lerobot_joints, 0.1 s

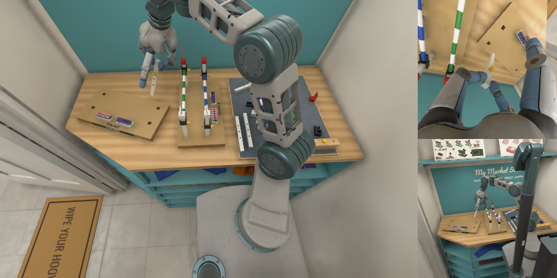R joints 20 -61 23 66 -15 70 -11, 568 312 249, 19 28 -94, 34 88 34, 10, tips 0 -14 157, 105 0 152, 0 16 157, -105 0 152. Torso joints 577. Base. Camera 7 161 673, 50 -3 -87, -5 -100 0
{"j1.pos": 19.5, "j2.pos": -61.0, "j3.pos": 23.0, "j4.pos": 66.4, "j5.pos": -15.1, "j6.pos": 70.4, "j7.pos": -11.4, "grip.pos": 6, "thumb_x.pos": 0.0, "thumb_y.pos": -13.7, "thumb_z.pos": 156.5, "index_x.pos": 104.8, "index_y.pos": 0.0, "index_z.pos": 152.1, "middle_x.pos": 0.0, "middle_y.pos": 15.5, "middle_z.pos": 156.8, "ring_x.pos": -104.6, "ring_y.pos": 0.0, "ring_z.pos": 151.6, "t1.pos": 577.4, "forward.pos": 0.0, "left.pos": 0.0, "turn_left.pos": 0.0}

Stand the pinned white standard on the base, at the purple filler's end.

{"j1.pos": 22.4, "j2.pos": -61.1, "j3.pos": 26.6, "j4.pos": 69.6, "j5.pos": -21.9, "j6.pos": 64.5, "j7.pos": -7.7, "grip.pos": 0, "thumb_x.pos": 0.0, "thumb_y.pos": -10.3, "thumb_z.pos": 155.0, "index_x.pos": 104.4, "index_y.pos": 0.0, "index_z.pos": 152.3, "middle_x.pos": 0.0, "middle_y.pos": 10.0, "middle_z.pos": 154.2, "ring_x.pos": -104.7, "ring_y.pos": 0.0, "ring_z.pos": 151.6, "t1.pos": 577.4, "forward.pos": 0.1, "left.pos": 0.0, "turn_left.pos": 0.0}
